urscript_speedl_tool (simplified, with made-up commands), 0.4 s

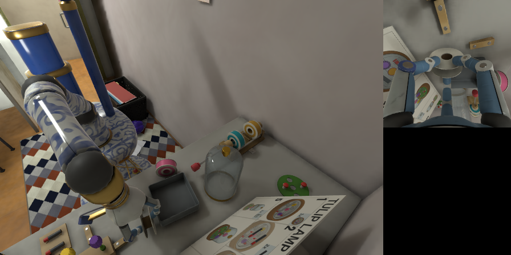R -140 533 203, 17 98 6, 14 -8 99, 32, tips 0 -24 145, 19 9 145, -24 13 146. Camera 611, -1 69 73, 100 1 0

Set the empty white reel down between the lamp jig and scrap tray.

speedl(in_tool([0.003, -0.002, 0.023, 0.05, 0.07, 0.00]), a=5)
rq_move(222)
set_thumb([0.000, -0.011, 0.004])
set_index([0.015, 0.001, 0.004])
set_middle([-0.025, 0.015, 0.010])
